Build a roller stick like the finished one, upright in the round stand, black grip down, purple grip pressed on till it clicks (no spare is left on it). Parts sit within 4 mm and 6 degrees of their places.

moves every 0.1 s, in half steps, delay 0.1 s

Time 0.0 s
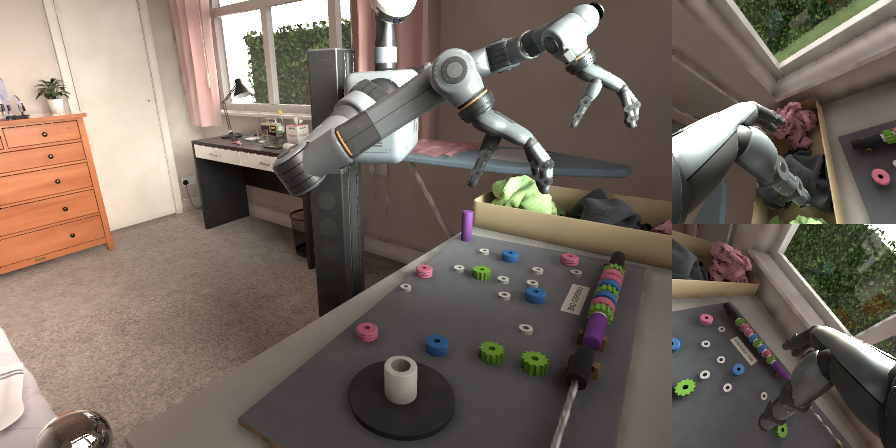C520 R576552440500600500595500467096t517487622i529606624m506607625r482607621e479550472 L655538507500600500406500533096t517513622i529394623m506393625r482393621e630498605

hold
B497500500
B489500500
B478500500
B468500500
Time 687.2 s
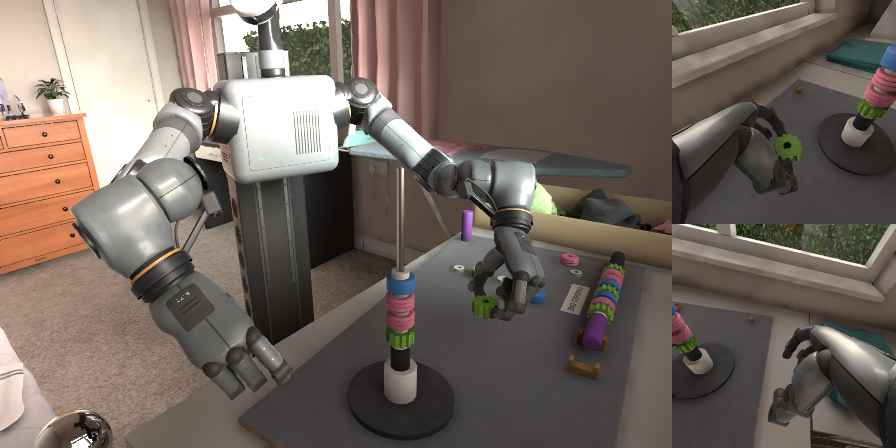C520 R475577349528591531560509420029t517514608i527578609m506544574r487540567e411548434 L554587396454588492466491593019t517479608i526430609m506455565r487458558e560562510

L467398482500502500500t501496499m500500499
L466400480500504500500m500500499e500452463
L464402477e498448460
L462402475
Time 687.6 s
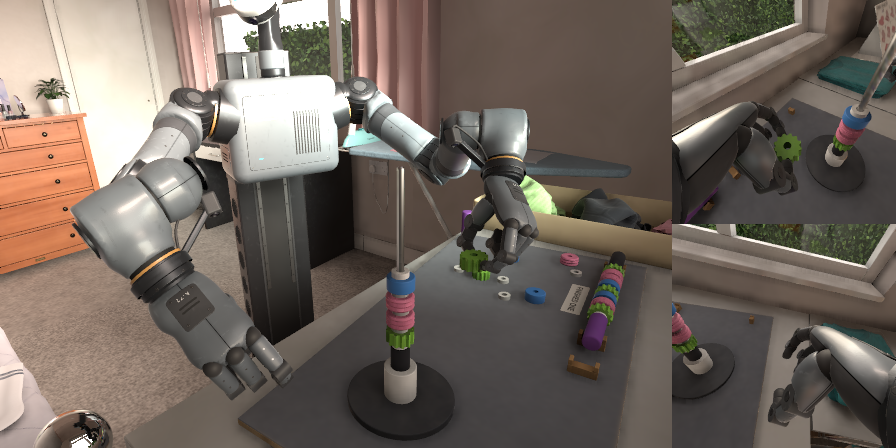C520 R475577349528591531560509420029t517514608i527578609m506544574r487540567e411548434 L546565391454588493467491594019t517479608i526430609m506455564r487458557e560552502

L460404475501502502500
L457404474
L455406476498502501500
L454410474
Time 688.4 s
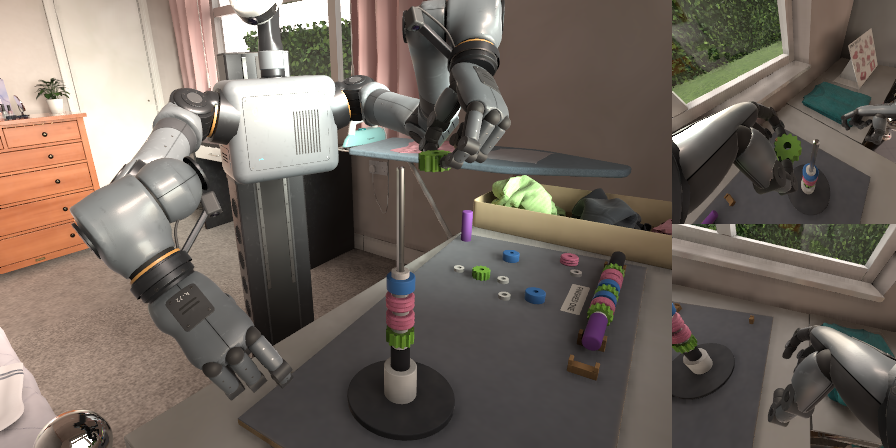C520 R475577349528591531560509420029t517514608i527578609m506544574r487540567e411548434 L529528381454589494470491595019t517479608i526430609m506455564r487458557e550529486

L499494498
hold
hold
hold
L483498497
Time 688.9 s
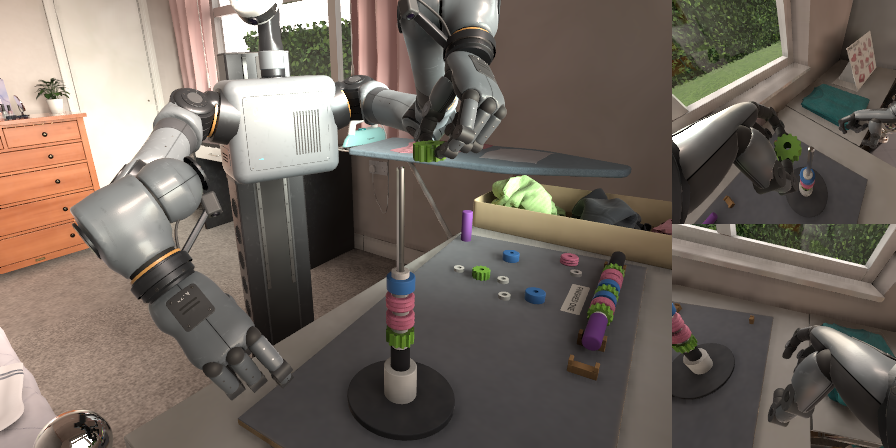C520 R475577349528591531560509420029t517514608i527578609m506544574r487540567e411548434 L528527381454588494470491595019t517479608i526430609m506455564r487458557e549528486

L469500495500500503500
L462500495
L466500495
L478502496
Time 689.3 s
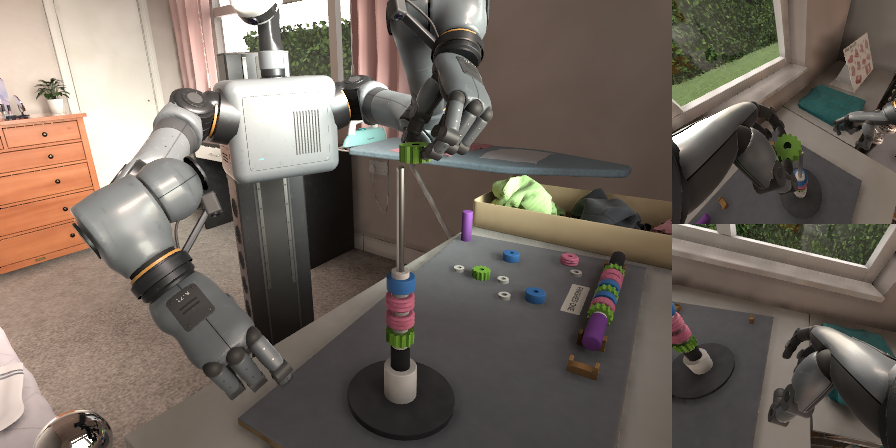C520 R475577349528591531560509420029t517514608i527578609m506544574r487540567e411548434 L522527380453588494470491595019t517479608i526430609m506455564r487458557e547529484

L489506498501500502500
L496508501
L500510500
L500516500
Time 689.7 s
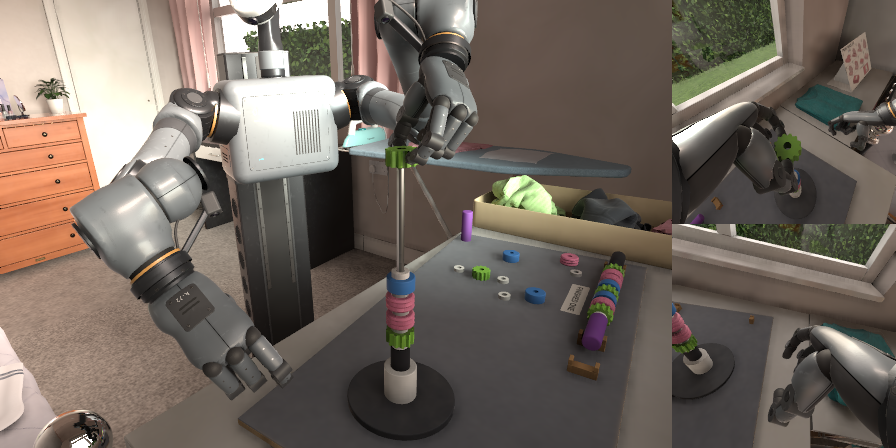C520 R475577349528591531560509420029t517514608i527578609m506544574r487540567e411548434 L519528379452588494470490595019t517479608i526430609m506455564r487458557e546530484

L500524500
L500540500
L500556500
L501576502
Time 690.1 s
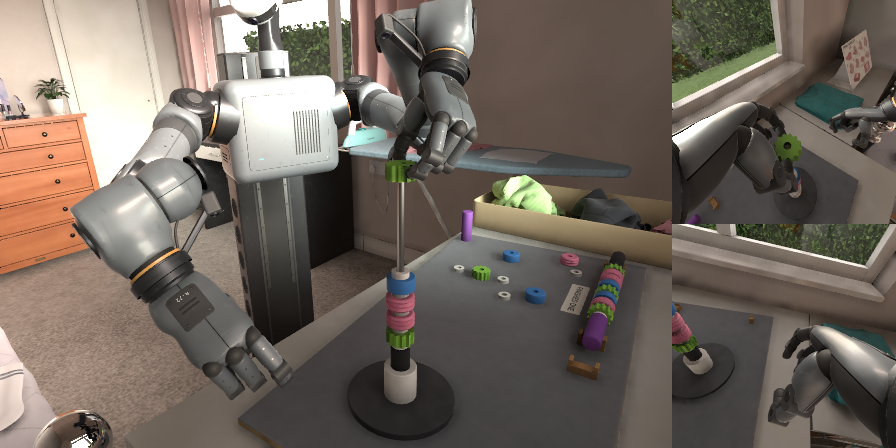C520 R475577349528591531560509420029t517514608i527578609m506544574r487540567e411548434 L519537379452588494470490595019t517479608i526430609m506455564r487458557e547535485

L500590500e510548520
L500598500
L501594502
L498568501
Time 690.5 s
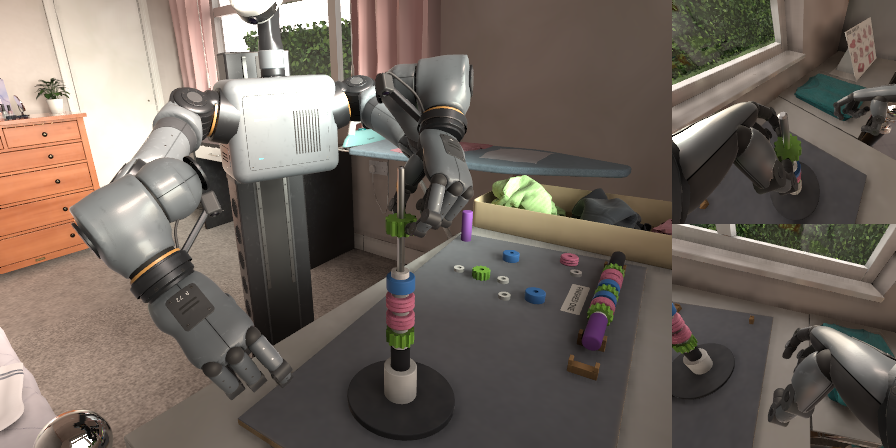C520 R475577349528591531560509420029t517514608i527578609m506544574r487540567e411547434 L519555379452588494470490595019t517479608i526430609m506455564r487458557e548546490

L498538501t501497499i500504498
L498516501t500499500i500501500
L498504501500498500500t500501500i500499500
L500500500500496500500t500502500i500499500
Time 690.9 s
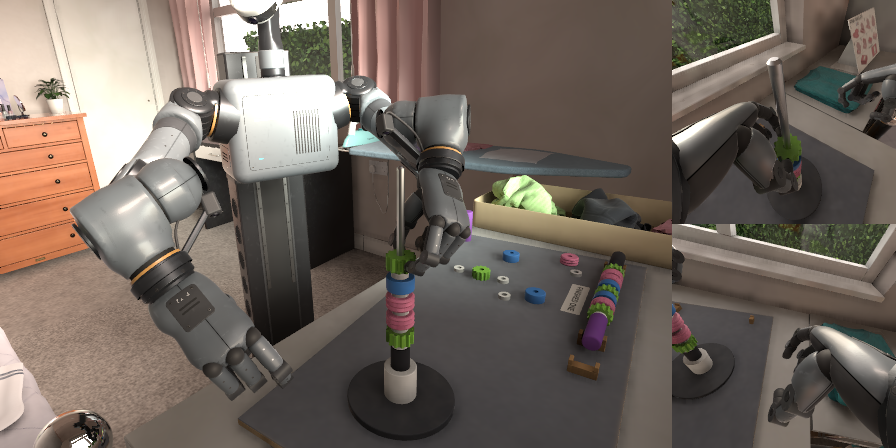C520 R475577349528591531560509420029t517514608i527578609m506544574r487540567e411547434 L519563379452588494470490595019t517479608i526430609m506455564r487458557e547549491

L504500502t500503500i500498500
L517498503t500503500i500498500
L535496507t501496499i500502499m500501511r500502510
L559502524t501496499i500504499m500501510r500502509
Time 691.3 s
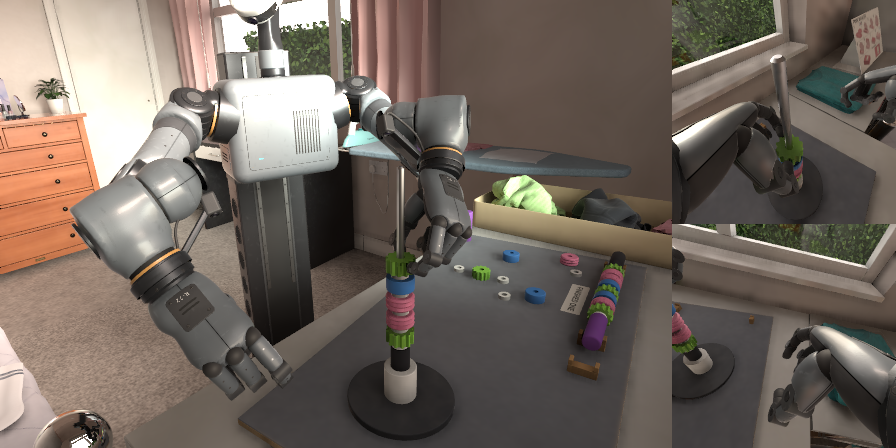C520 R475577349528591531560509420029t517514608i527578609m506544574r487540567e411547434 L522563379452588493468490594023t517482608i526428610m506455564r487458557e549549492

L576512544499502498500t501497499i500503499m500500509r500501508
L573526563
L563534578502504499500t500497499i500503499m500500499r500500499
L555538583502506499500t500501500i500500501m500500501r500500501
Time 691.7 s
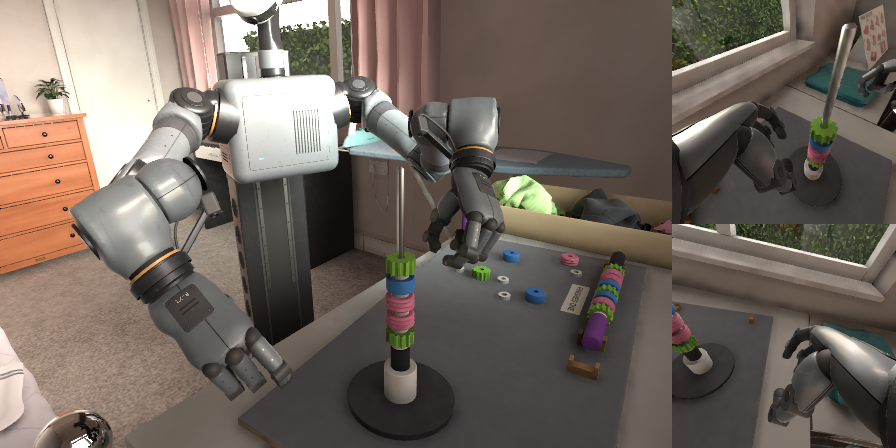C520 R476577349528591531560509420029t517514608i527578609m506544574r487540567e411547434 L537567390453588493469491595018t518478607i526431608m506456574r487459566e559557504

L551538584502508499500t500499500i500502500m500500499r500500499
L552540583502506499500i500498501m500500501r500500501e538530581
L554540585502506499500
L554540585502506499500
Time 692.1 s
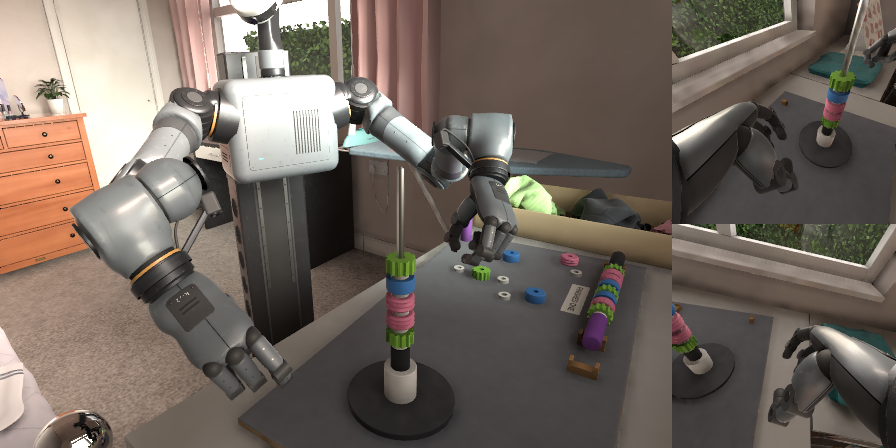C520 R475577349528591531560509420029t517514608i527578609m506544574r487540567e411548434 L549576409454589495473491596016t518477607i526432609m506456574r487460566e567564522

L552540583502506499500
L552540583502506499500
L554540585499506498500
L554540585499506498500
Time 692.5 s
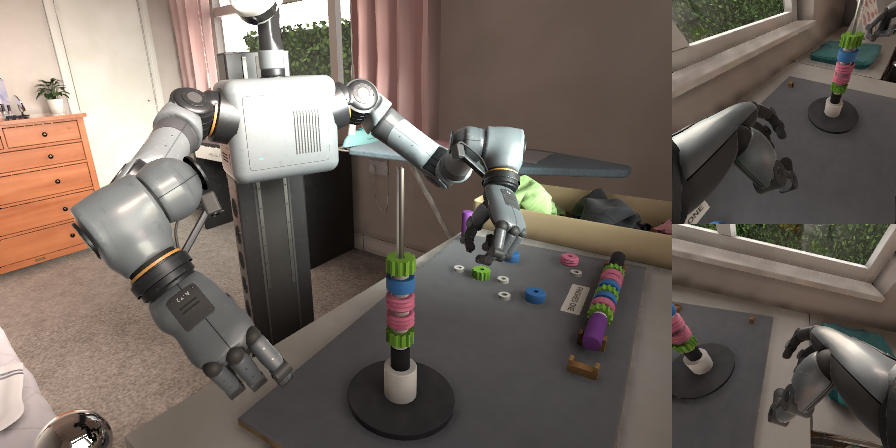C520 R475577349528591531560509420029t517514608i527578609m506544574r487540567e411548434 L562586430455589497478492597016t518477607i526431609m506456575r487460567e570569541

L554540585502506499500
L554540585502506499500
L552540583502506499500
L552538583502506499500
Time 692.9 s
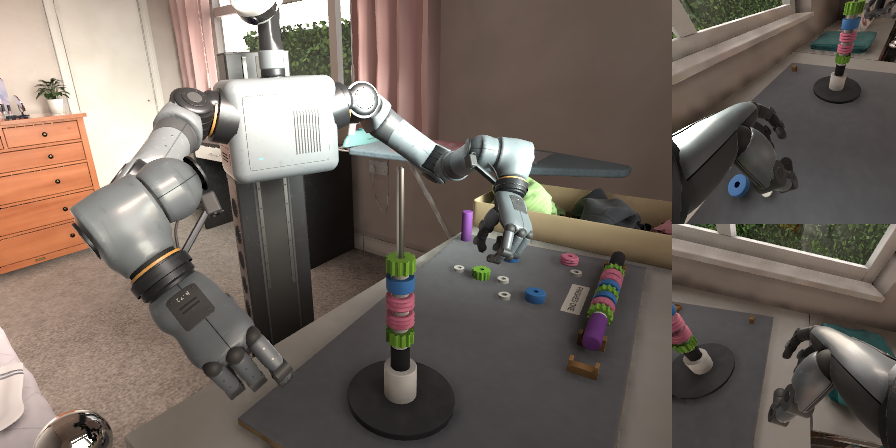C520 R475577349528591531560509420029t517514608i527578609m506544574r487540567e411548434 L572594446456590499481492598016t518477607i526431609m506456575r487460567e571569559

L552538583502506499500
L551540581502506499500
L548538577502506499500
L537528558
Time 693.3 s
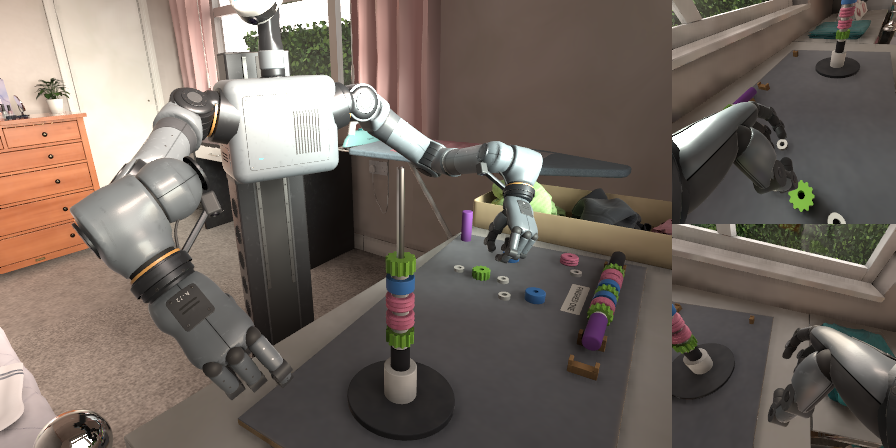C520 R475577349528591531560509420029t517514608i527578609m506544574r487540567e411548434 L584602464457590501485492599016t518477607i526431609m506456575r487460567e569568572

L524516537502502499500
L512508516
L504502505
hold
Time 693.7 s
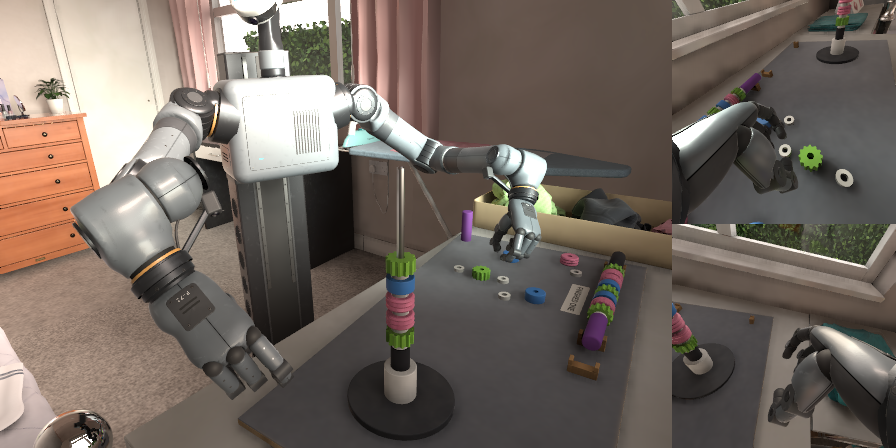C520 R476577349528591531560509420029t517514608i527578609m506544574r487540567e411548434 L589606471458591502487492599016t518477607i526431609m506456575r487460567e568567575

hold
hold
L500510493
L501524484
L504540475
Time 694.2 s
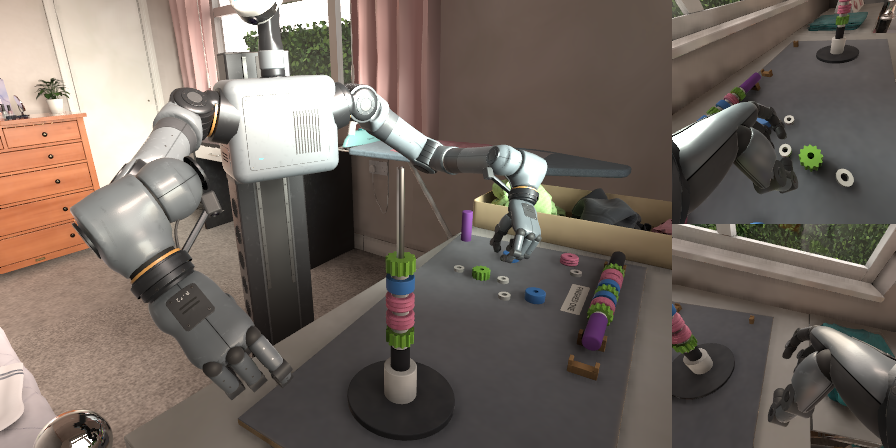C520 R475577349528591531560509420029t517514608i527578609m506544574r487540567e411548434 L589608470458591502487491599016t518477607i526431609m506456575r487460567e568568573

L506550471
L503544480
L501532492t500498501i500503500
L499516498t499496501i499505500
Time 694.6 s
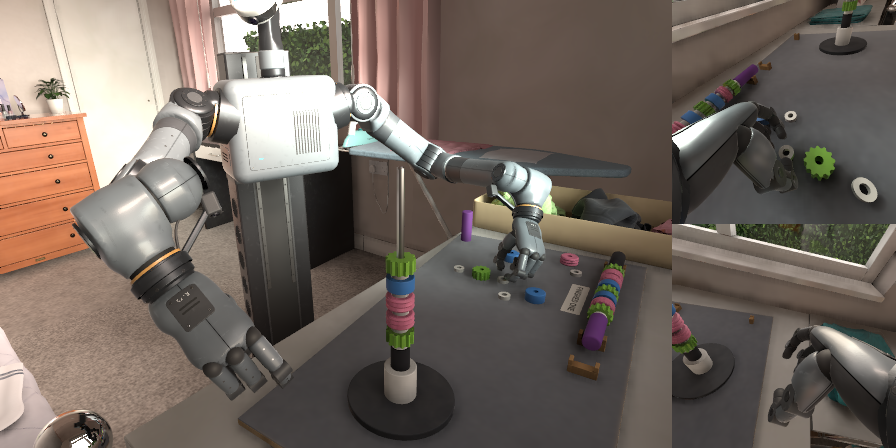C520 R476578349528591531560509420029t517514608i527578609m506544574r487540567e411548434 L589617465457590503487491599016t518477607i526431609m506456575r487460567e568571568

L500504500499498498500
L500500500499496498500t500496500i500505500
L500500500500496500500i499505500
Li499505500
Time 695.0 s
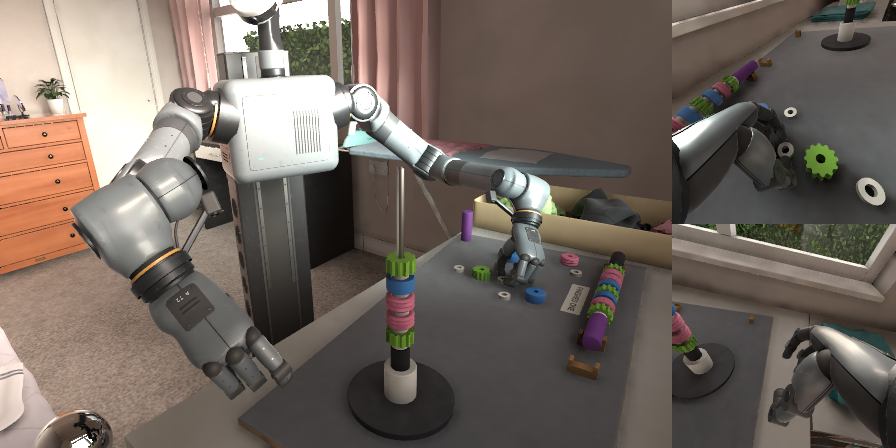C520 R475577349528591531560509420029t517514608i527578609m506544574r487540567e411548434 L589618465458591501485492598009t517472608i525437609m506456575r487460567e567571568

L498500501500496500500t500502499i500501499
Lt500499499i500503498m500500499r500500499
L500500503500498500500m500500497r500500497
L501500502500496500500t501496499i500503499
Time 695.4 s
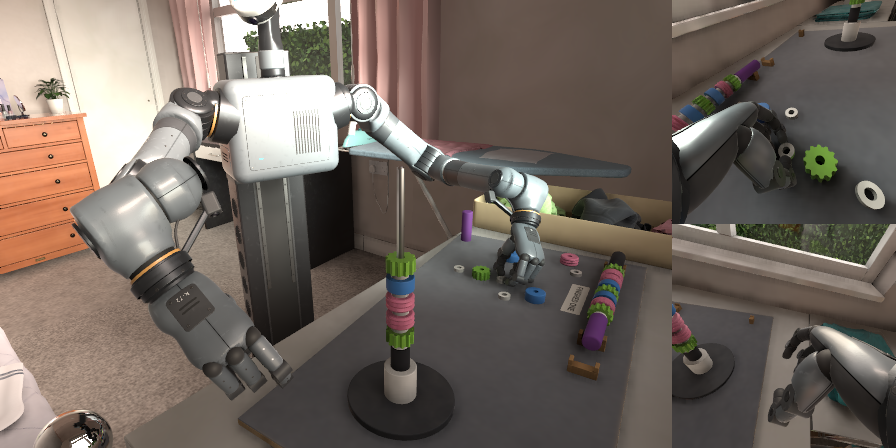C520 R475577349528591531560509420029t517514608i527578609m506544574r487540567e411548434 L589618465458591500483492598009t517473608i525439608m506456574r487460566e567571569

L500498500t501495499i500504499m500500497r500500497
L500490500t500495498i499505498m500500497r500500497
L502478499t500494498i499506498m500500497r500500497
L500460500t501493497i500507497m500500497r500500497
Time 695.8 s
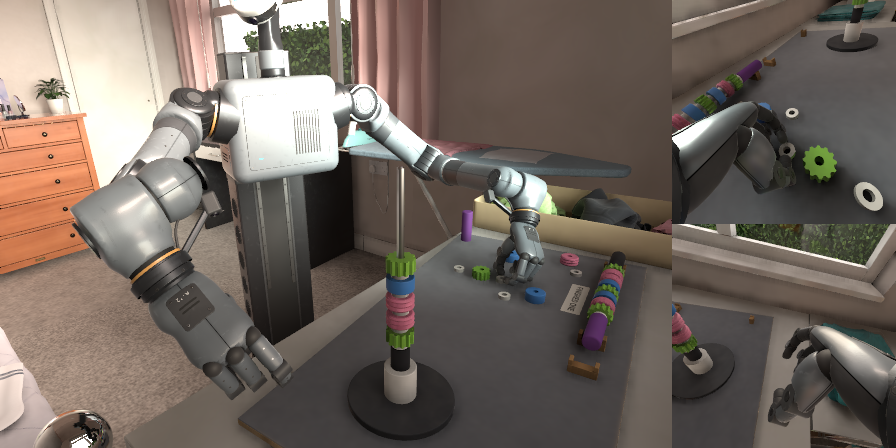C520 R476577349528591531560509420029t517514608i527578609m506544574r487540567e411548434 L589616465458591500481491598008t517472608i525439609m506456570r487459562e567571570

L500450500
L500468500t502492497i499508496m500500497r500500497
hold
L500500500
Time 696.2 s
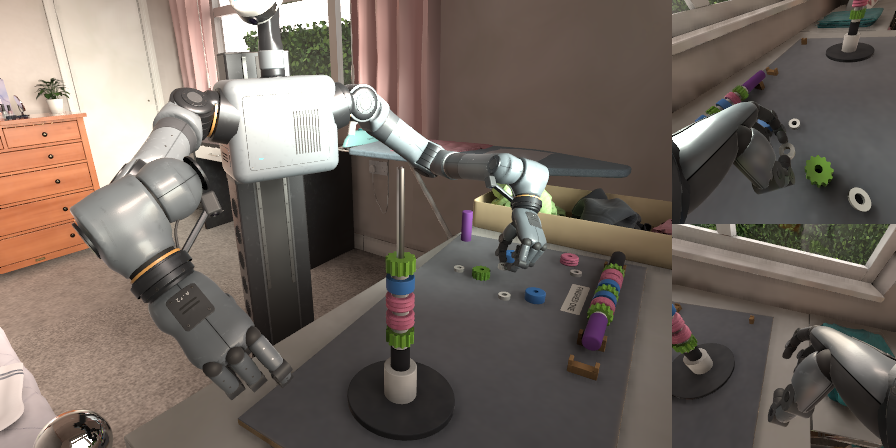C520 R475577349528591531560509420029t517514608i527578609m506544574r487540567e411548434 L589609465458591500481491598008t516472608i525439609m506456567r487459559e568569570

Lm500500497r500499499
L499498498
L493490490
L484480477500498500500m500499499r500499499
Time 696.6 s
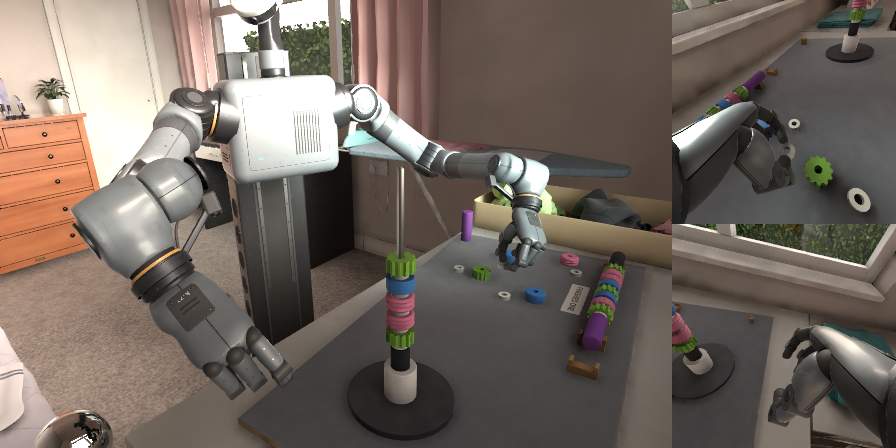C520 R476577349528591531560509420029t517514608i527578609m506544574r487540567e411548434 L589608464458591500481491598008t516472608i525439609m506456564r487459558e569569570

L469462461
L457446444498498501500
L452438436500498500500
L449436433500498500500
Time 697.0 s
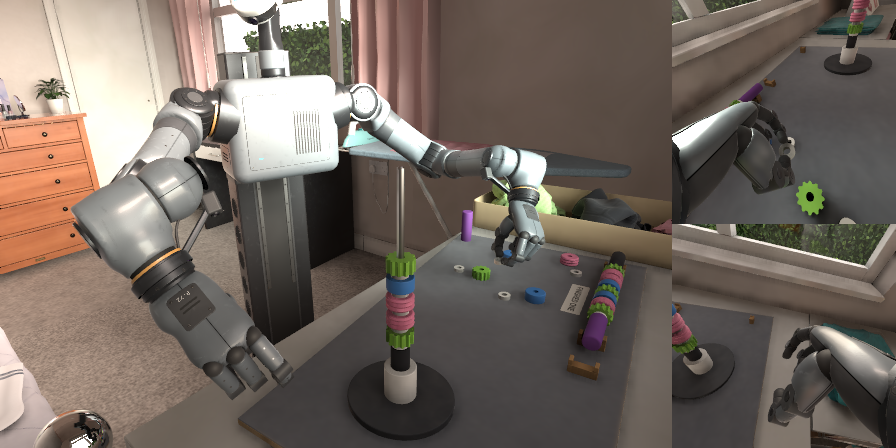C520 R476577349528591531560509420029t517514608i527578609m506544574r487540567e411548434 L582599455457590499480492598008t516472608i525439609m506455563r487458557e571568562

L449436433500496500500
L449436433
L452436433497498500500
L451436432497496500500
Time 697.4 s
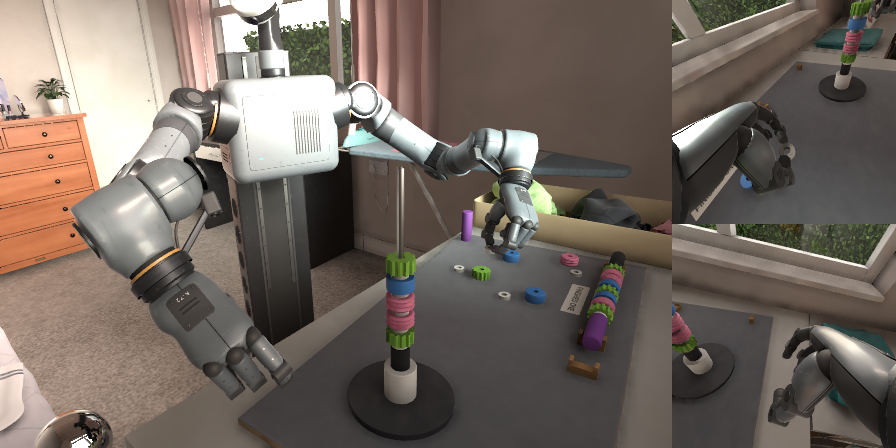C520 R475577349528591531560509420029t517514608i527578609m506544574r487540567e411548434 L571585440458591499478491597008t516472608i525439609m506455563r487458557e573566548

L449436433
L450436435500498500500
L450436435500498500500
L449434433498496501500
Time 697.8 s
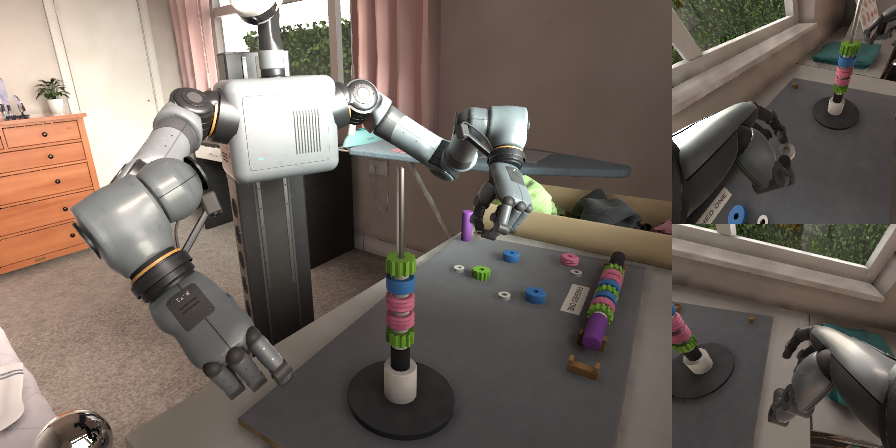C520 R475577349528591531560509420029t517514608i527578609m506544574r487540567e411548434 L560571426458591498476491597008t516472608i525439609m506455563r487458557e573561531

L449436433
L450436435500498500500
L449434433500496500500
L448436434
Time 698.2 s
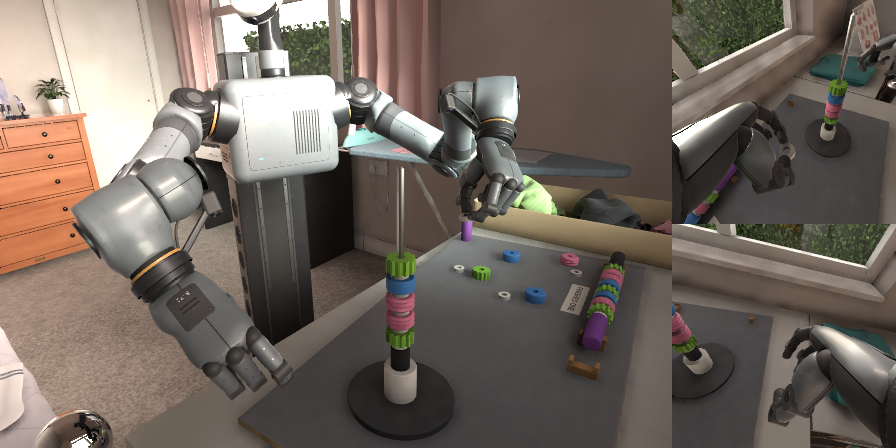C520 R476577349528591531560509420029t517514608i527578609m506544574r487540567e411548434 L548556411458591497474491596008t516472608i525439609m506455563r487458557e569553513

L450438435497498500500
L450436435497498500500
L450436435500496500500
L450436435
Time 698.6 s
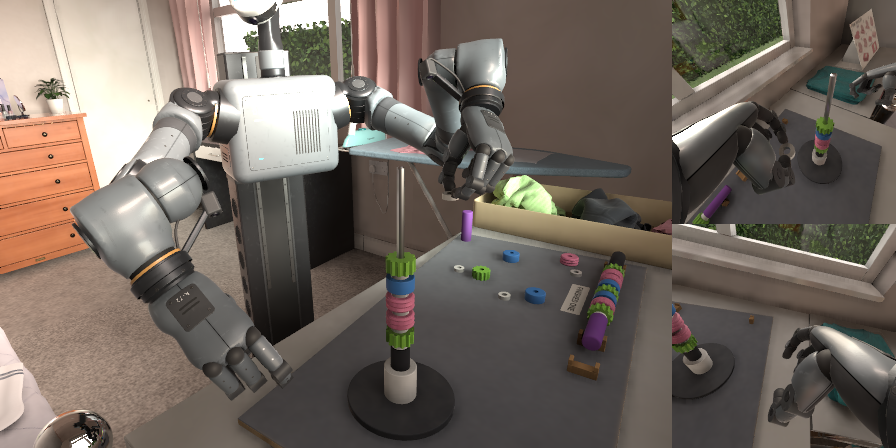C520 R476577349528591531560509420029t517514608i527578609m506544574r487540567e411548434 L537542396458590496472491596008t516472608i525439609m506455563r487458557e561541497

L452438436497496500500
L454442440
L466454456
L479472474
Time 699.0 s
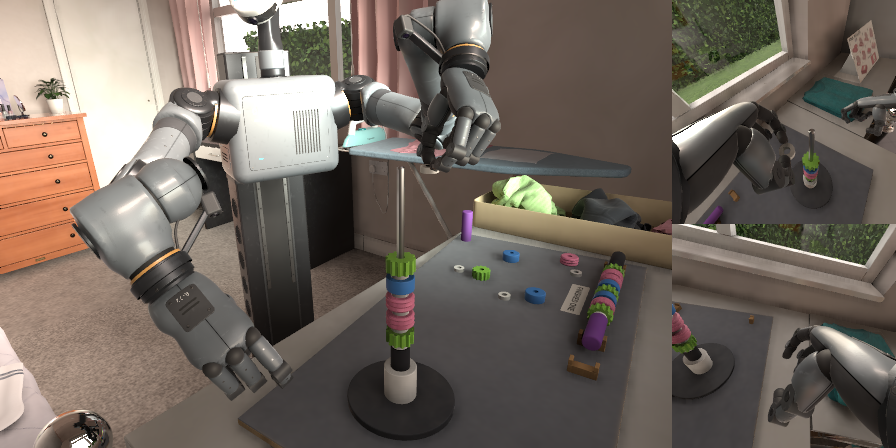C520 R475577349528591531560509420029t517514608i527578609m506544574r487540567e411548434 L527529382458591495471491595008t516472608i525439609m506455563r487458557e551528486

L493488487
L500496497
hold
L500500500500498500500
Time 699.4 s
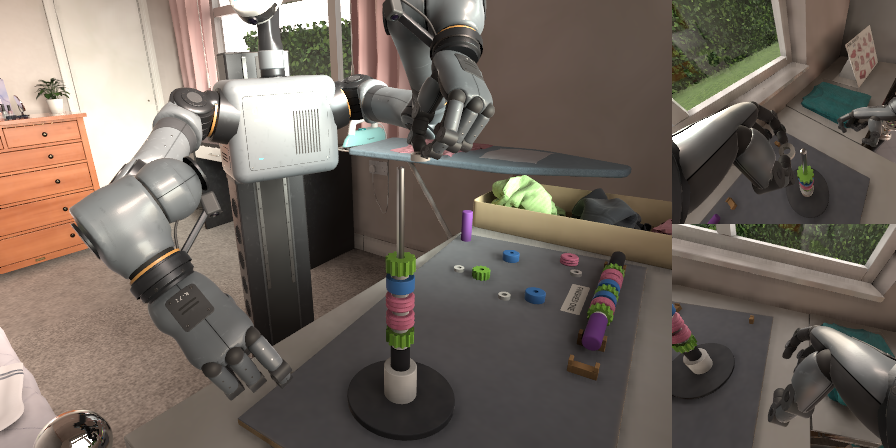C520 R475577349528591531560509420029t517514608i527578609m506544574r487540567e411548434 L525527380458591495470492595008t516472608i525439609m506455563r487458557e549526485

hold
hold
hold
hold
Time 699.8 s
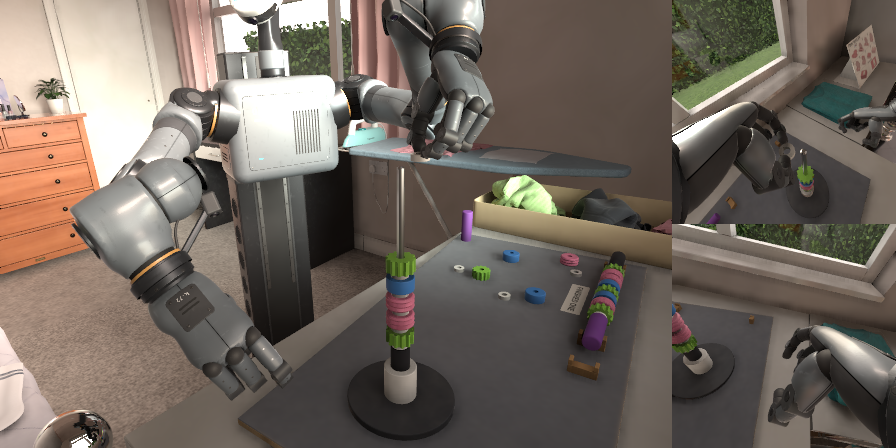C520 R475577349528591531560509420029t517514608i527578609m506544574r487540567e411548434 L525527380458591494469492595008t516472608i525439609m506455563r487458557e549526485

L490498500
L479496498
L473498497502500499500
L473500497
L482502498
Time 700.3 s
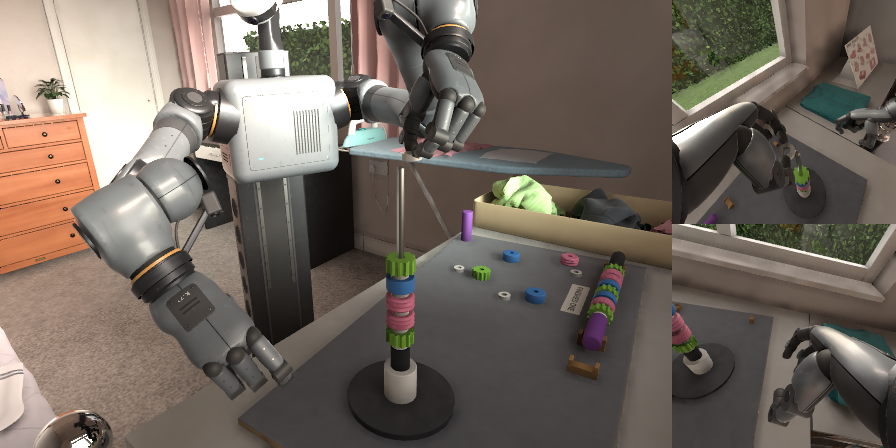C520 R475577349528591531560509420029t517514608i527578609m506544574r487540567e411548434 L520526379458591495469491595008t516472608i525439609m506455563r487458557e546525484

L492506499501500502500t503492497r500499500
L497510500
L500512500
L500516500
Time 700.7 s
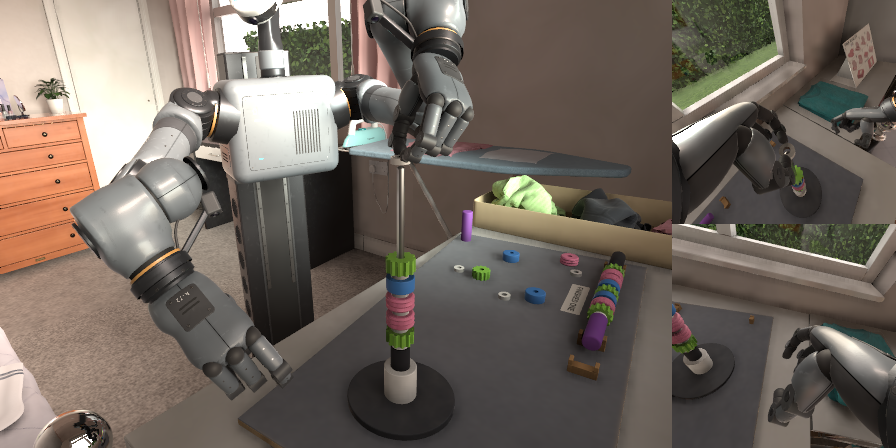C520 R475577349528591531560509420029t517514608i527578609m506544574r487540567e411548434 L519528379458591495469490595008t517472608i525439609m506455563r486457557e546526484

L500522500
L501534502
L501548502
L500564500
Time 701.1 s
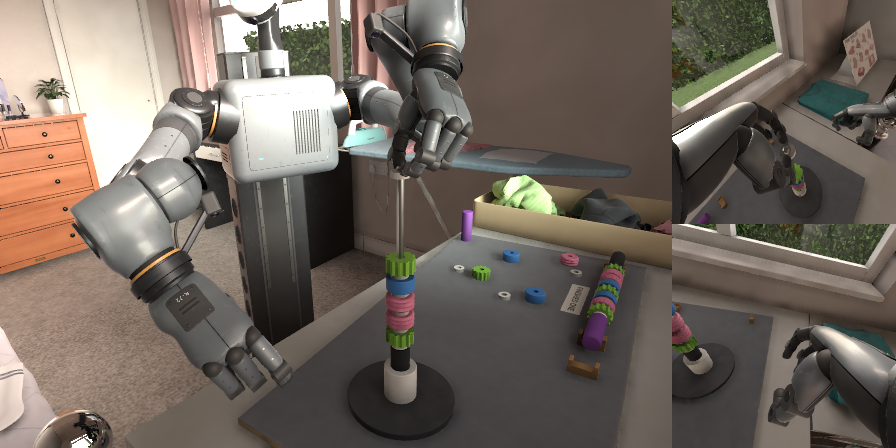C520 R475577349528591531560509420029t517514608i527578609m506544574r487540567e411548434 L519534379458591495469491595008t517472608i525439609m506455563r486457557e547531485

L500578500
L500582500
L498578501
L501556502e507526513
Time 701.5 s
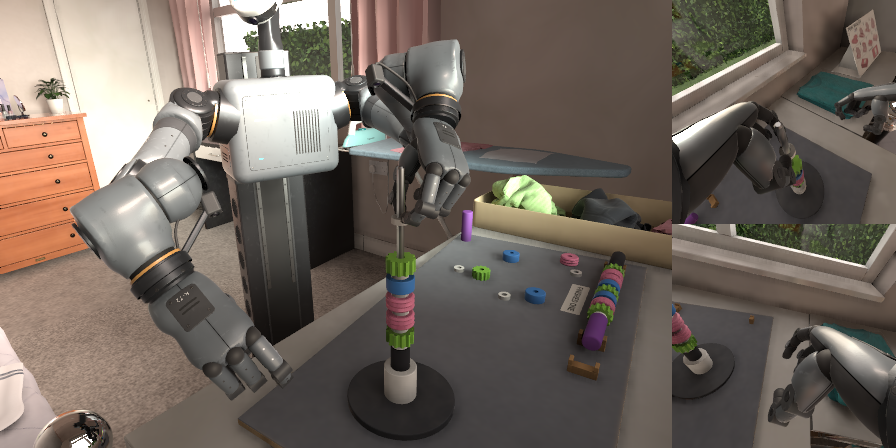C520 R475577349528591531560509420029t517514608i527578609m506544574r487540567e411548434 L519551379458591495469490595008t517472608i525439609m506455563r486457557e548541488

L501532502t502494497i500506497
L501514502t501498499i500502499
L498504501500498500500t500501500i500499500
L500500500500496500500t500502500
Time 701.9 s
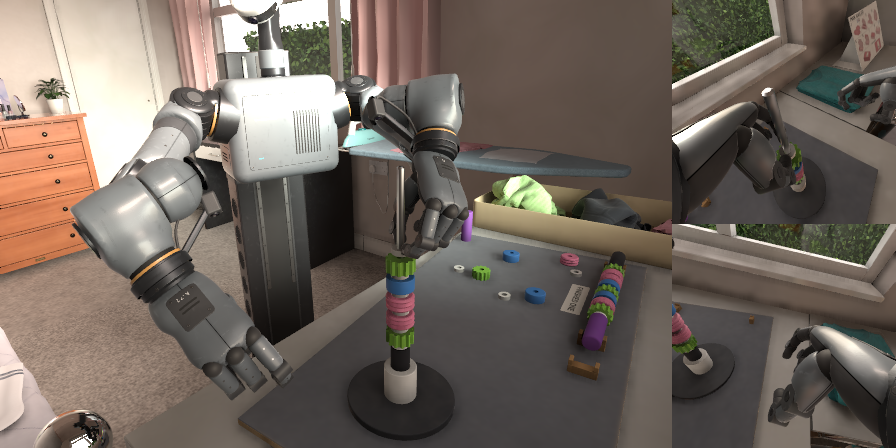C520 R475577349528591531560509420029t517514608i527578609m506544574r487540567e411547434 L519558379458590495469491595009t518472608i525439609m506455563r486457557e549543489

L503500500500496500500t499503500i500498500
L517498503t500505500i501493500m500501503r500501503
L537498508t500501500i500496500m500500506r500501505
L565506522t500505500i501492500m500499507r500501505
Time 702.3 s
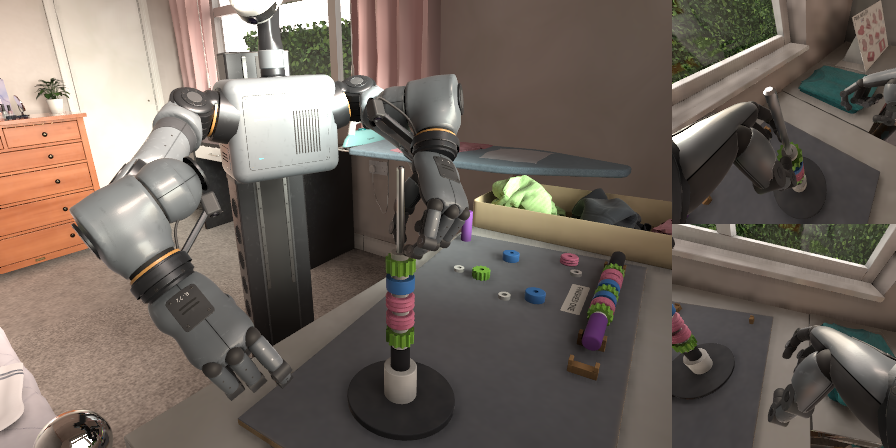C520 R475577349528591531560509420029t517514608i527578609m506544574r487540567e411547434 L521558379458591494467491594014t517476608i526435609m506456565r487457558e550543490

L584516538t500509500i501489500m500500506r500501505
L583530556m500500505r500501505
L576542568i501493500m500501504r500501504
L570550573500502503500r500501503
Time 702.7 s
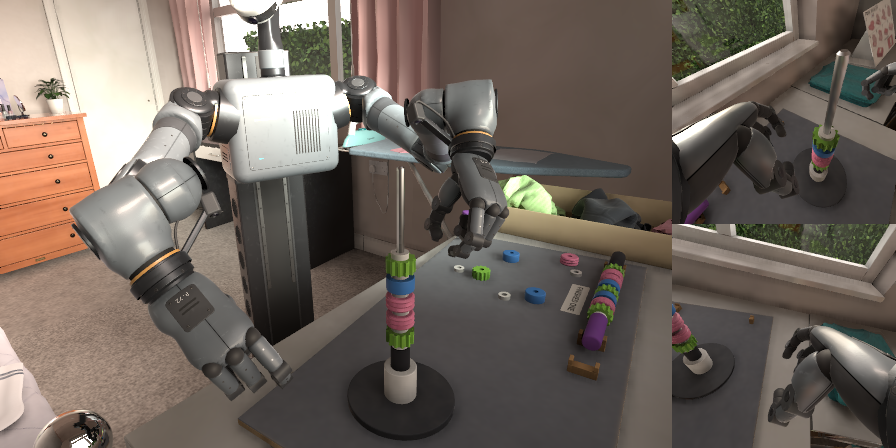C520 R476577349528591531560509420029t517514608i527578609m506544574r487540567e411547434 L538563389458590494467491594028t517485608i527424609m506456572r487459565e561551502

L567550572
L570550573m500500501e542530578
L570548573501502502500
L569548571
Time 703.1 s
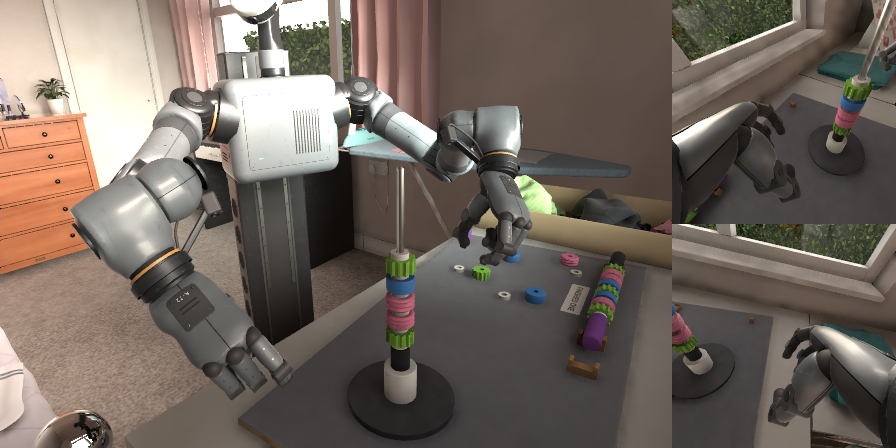C520 R475577349528591531560509420029t517514608i527578609m506544574r487540567e411548434 L556575407456590494468491594030t517486608i527422609m506456575r487460567e569559519

L569548571
L569550571500500503500
L570550573
L570548573501502502500
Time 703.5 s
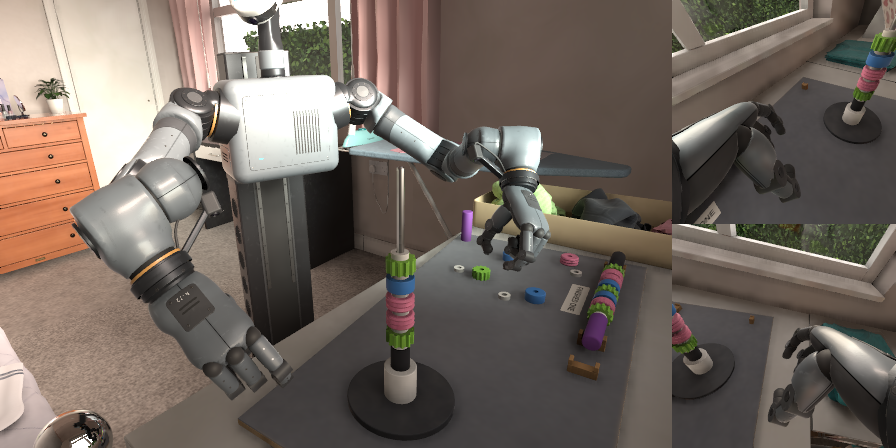C520 R475577349528591531560509420029t517514608i527578609m506544574r487540567e411548434 L569585421455589494469491594030t517486608i527422609m506456575r487460567e573564536

L569548571501502502500
L569550571
L569550571500502503500
L567548572
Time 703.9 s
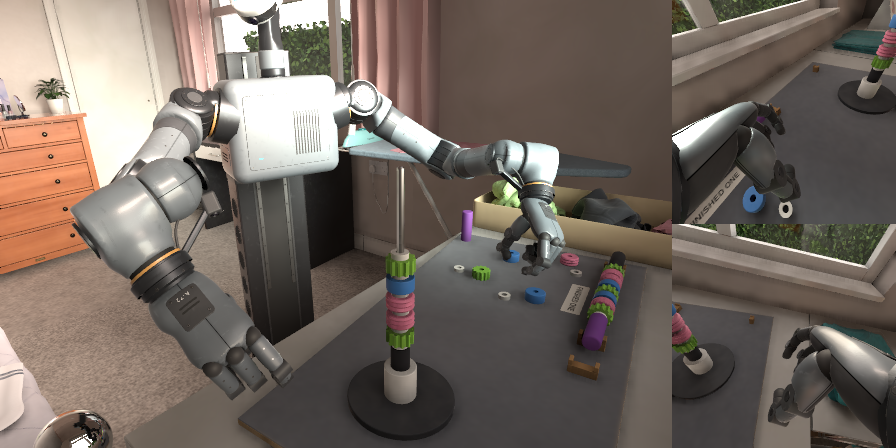C520 R475577349528591531560509420029t517514608i527578609m506544574r487540567e411548434 L584596437454589494470491595030t517486608i527422609m506456575r487460567e574565550

L564544568
L549534551
L531522532
L513512515
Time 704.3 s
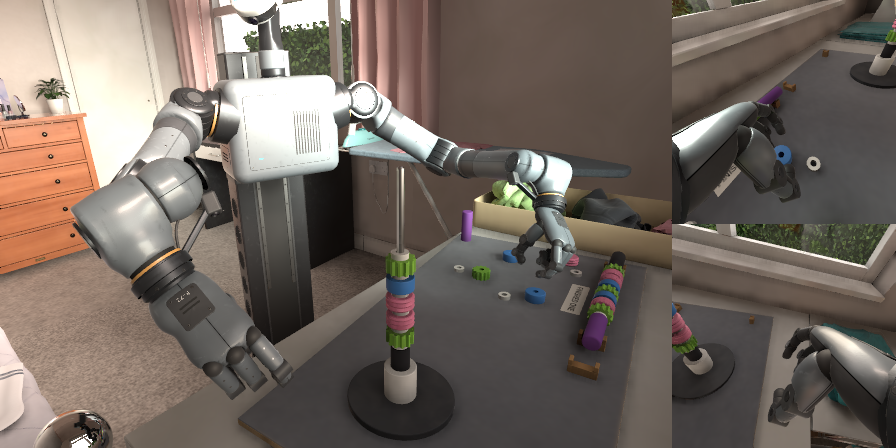C520 R476577349528591531560509420029t517514608i527578609m506544574r487540567e411548434 L597604449453588494470491595030t517486608i527422609m506456575r487460567e574565557

hold
hold
hold
hold
L501510492
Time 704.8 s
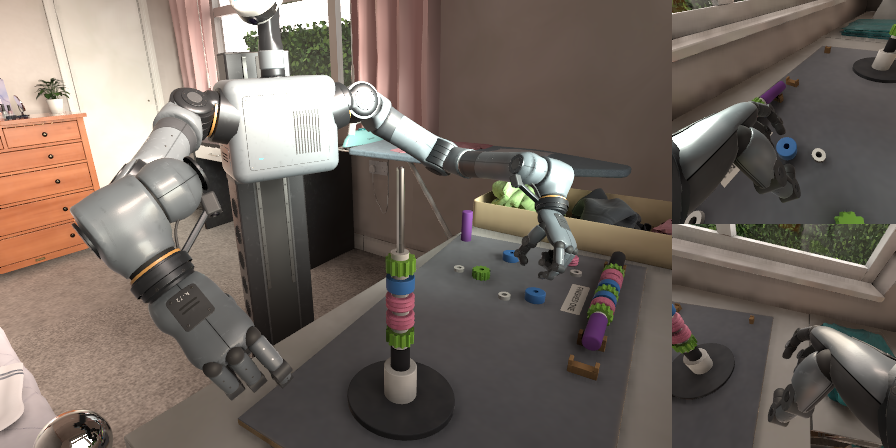C520 R475577349528591531560509420029t517514608i527578609m506544574r487540567e411548434 L598605450454588494470491595030t517486608i527422609m506456575r487460567e574565557

L502524482
L501540474
L503548473
L503544483
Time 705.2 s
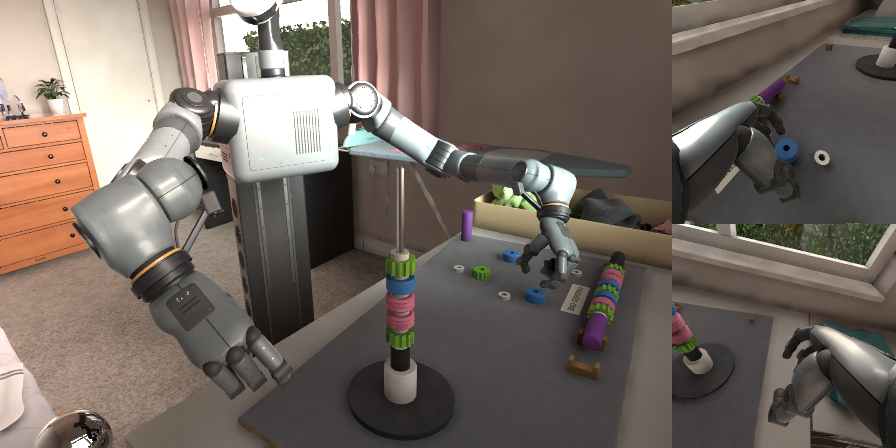C520 R475577349528591531560509420029t517514608i527578609m506544574r487540567e411548434 L598612446453588494470490595030t517486608i527422609m506456575r487460567e573567551

L501532494t500497499i500502499
L500516500t500495499i500504499
L498504501500498500500
L498500501500496500500t500495500i500505500
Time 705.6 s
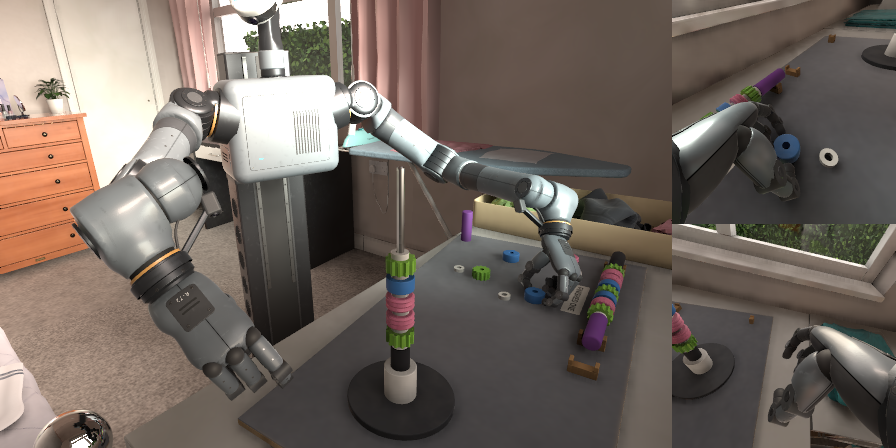C520 R475577349528591531560509420029t517514608i527578609m506544574r487540567e411548434 L598618445453588494470490595025t517482607i527425609m506456575r487460567e572568550

Li500505500
L500500500500496500500
Lt500502500i500500501
L501500502500498500500t500500499i500502499m500500499r500500499
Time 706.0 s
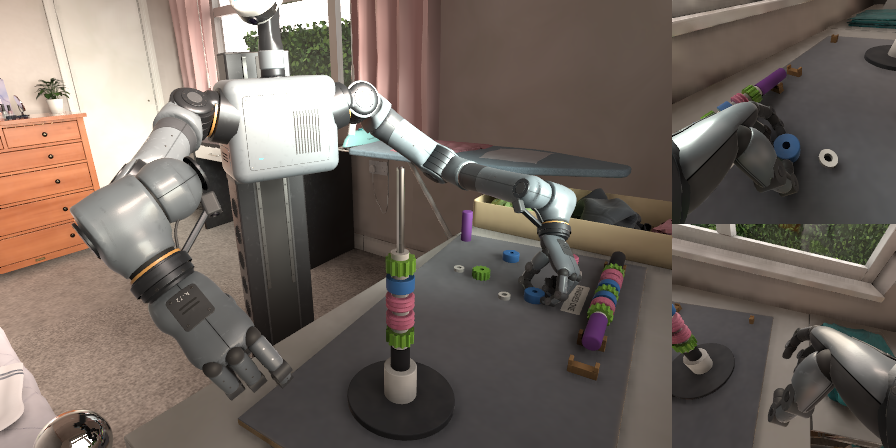C520 R475577349528591531560509420029t517514608i527578609m506544574r487540567e411548434 L598618445454588493467490594020t517480608i526429609m506456575r487460567e571569550

L501500502500496500500t501496499i500504498m500500497r500500497
Lt501494499i500506498
L498498501500498500500m500500497r500500497
L498488501t500494499i499507499m500500497r500500497
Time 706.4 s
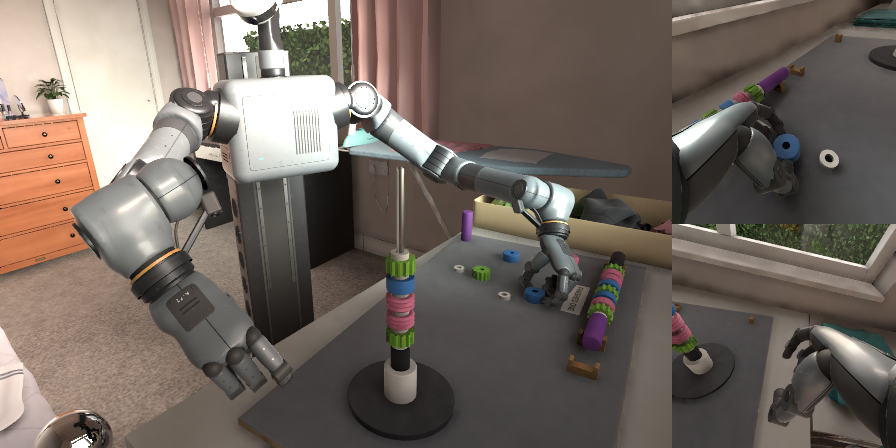C520 R476577349528591531560509420029t517514608i527578609m506544574r487540567e411548434 L598618445454588492465490593019t517479607i526430608m506456572r487460564e571569551

L500476500t500493499m500500497r500500497
L502460499i499507498m500500497r500500497
L500452500m500500497r500500497
L500466500t502493498m500500497
